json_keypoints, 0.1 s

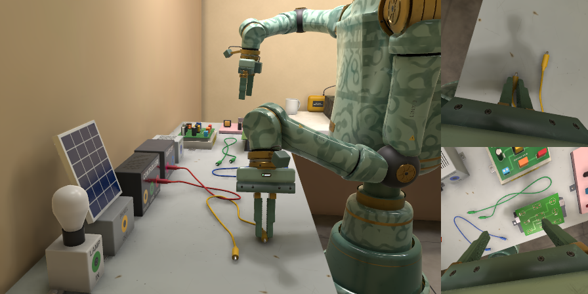R 392 -308 206, 7 0 -100, -18 -98 -1, 110. L 335 348 20, -2 37 -93, 100 7 1, 10. Base. Camera 365 1005 358, 8 -96 -26, -100 -9 1
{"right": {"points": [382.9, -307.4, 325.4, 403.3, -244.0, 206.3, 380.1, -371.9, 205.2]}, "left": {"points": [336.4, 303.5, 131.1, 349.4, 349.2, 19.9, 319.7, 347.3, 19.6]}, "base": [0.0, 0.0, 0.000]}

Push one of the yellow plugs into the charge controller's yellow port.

{"right": {"points": [383.0, -307.7, 325.4, 403.2, -244.3, 206.3, 380.1, -372.2, 205.2]}, "left": {"points": [341.2, 299.8, 150.3, 350.3, 346.0, 39.5, 329.8, 345.0, 39.3]}}
